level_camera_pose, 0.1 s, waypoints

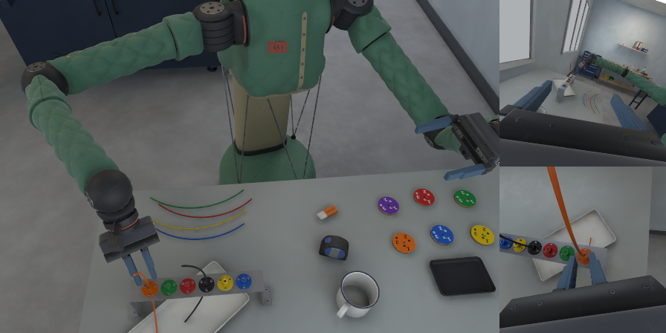R -226 794 326, 25 82 -51, -90 0 -44, 22. L 380 587 506, -97 7 -24, -24 -8 97, 110. Camera 942, 0 78 62, 100 0 0
R444699332525582449410500456022 L595647377403507476476492597110

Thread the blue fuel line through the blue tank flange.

R440697341525584452407506463022
